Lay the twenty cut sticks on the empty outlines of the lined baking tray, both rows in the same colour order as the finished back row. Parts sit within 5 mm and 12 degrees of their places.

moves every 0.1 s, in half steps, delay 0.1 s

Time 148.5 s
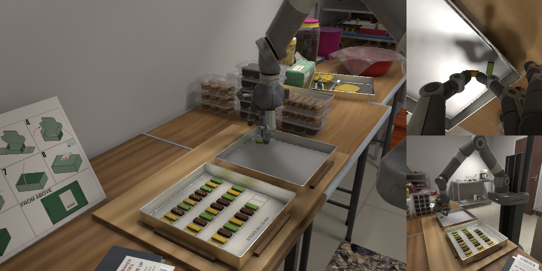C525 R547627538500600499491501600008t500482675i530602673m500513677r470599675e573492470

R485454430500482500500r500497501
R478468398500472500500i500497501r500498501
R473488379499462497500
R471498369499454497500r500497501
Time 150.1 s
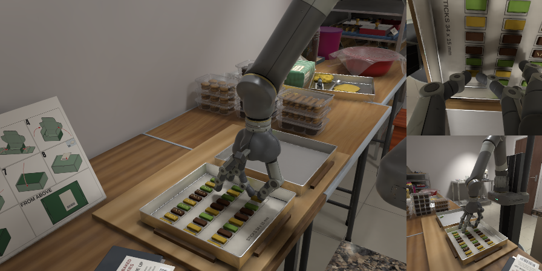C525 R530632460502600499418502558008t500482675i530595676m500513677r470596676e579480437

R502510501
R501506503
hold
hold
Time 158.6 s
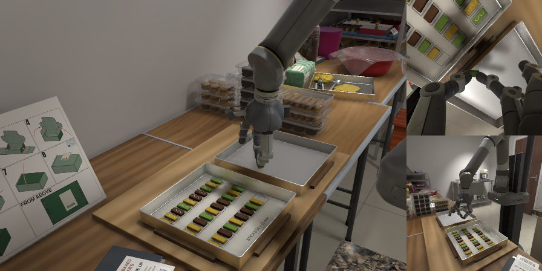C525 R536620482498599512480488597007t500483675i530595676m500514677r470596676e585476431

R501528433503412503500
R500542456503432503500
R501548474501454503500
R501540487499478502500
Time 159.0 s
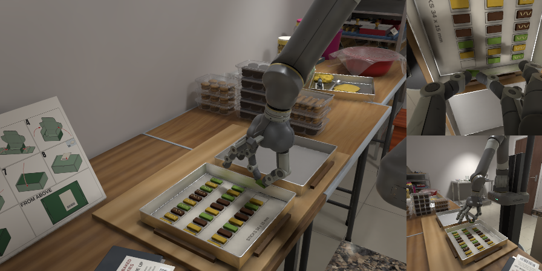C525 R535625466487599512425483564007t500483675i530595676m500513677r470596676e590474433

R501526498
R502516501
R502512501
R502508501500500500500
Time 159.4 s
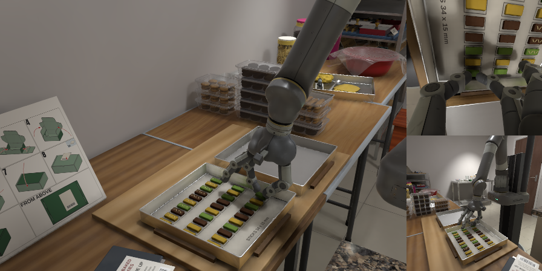C525 R535632465486598510419482557007t500483675i530595676m500513677r470596676e585476436

hold
hold
hold
Rt500502499i500503499m500497498r500499500
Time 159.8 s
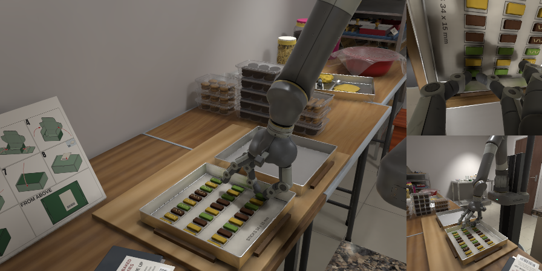C525 R535633465485598511419481556007t500483675i530595676m500513677r470598675e585476436

Rt500494500i500514493m500506500r500506497
R499494502t500485501i500518490m500516501r500520488
R499476502t500482501i500522486m500520502r500524485
R498448499i500519487m500515501r500519487
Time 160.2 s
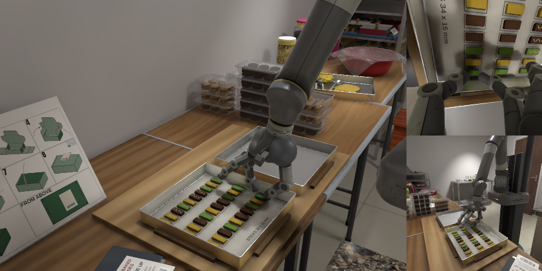C525 R535632465485598511419482556023t500475676i530608669m500522678r470610668e585476436

R495422496i500512491r500511491
R481394485497500497500i500507495
R462372472495500491500
R437364454492500488500
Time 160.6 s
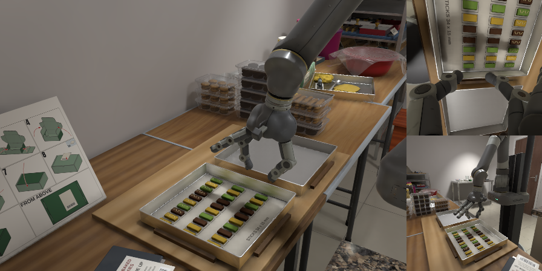C525 R532612462486599509419484556045t500465676i530625657m500533678r470623659e599470433

R418366439491500485500
R411386434491502485500
R419410440491500485500
R441438456493500490500e460514478
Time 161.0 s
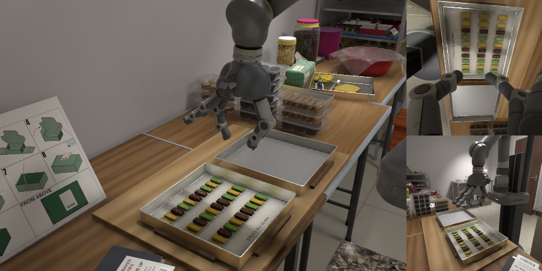C525 R516586450496600503418495558045t500465676i530624658m500533678r470623659e605468431

R464464473496500494500
R485484485497500497500
R494496495
hold
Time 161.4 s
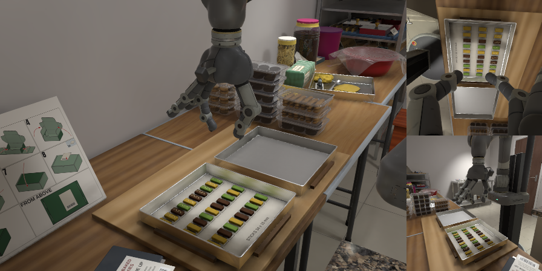C525 R509579445500600501418500558045t500465676i530624658m500533678r470623659e598471428

hold
hold
hold
hold
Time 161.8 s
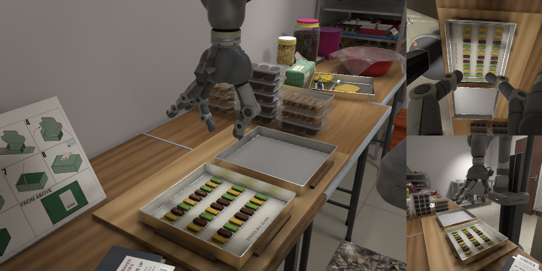C525 R509579445500600500418500558045t500465676i530624658m500533678r470623659e598471428

hold
hold
hold
hold
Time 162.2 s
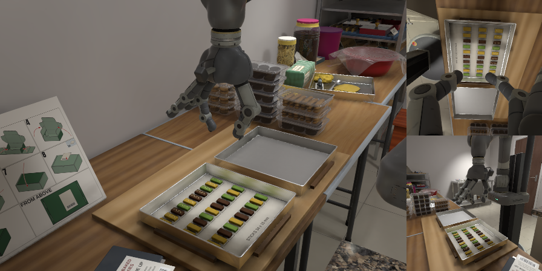C525 R509579445500600500418500558045t500465676i530624658m500533678r470623659e598471428

done
